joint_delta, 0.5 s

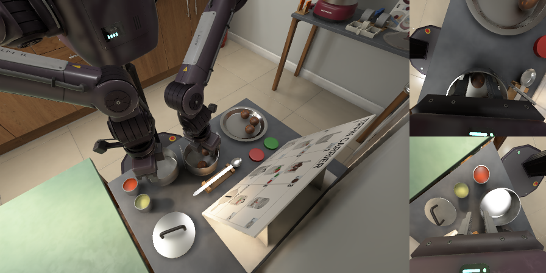R joints 117 39 -132 114 -60 9 105, 435 -189 111, 0 0 -100, -82 57 0, 26. L joints 97 -6 -127 80 -66 14 95, 450 9 25, -3 20 -98, 98 18 1, 39. Torso joints 735. Camera 734 -273 612, -44 43 -78, 72 69 -3

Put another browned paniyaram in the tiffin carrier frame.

R500500500501500500500500 L523508519518482511503500
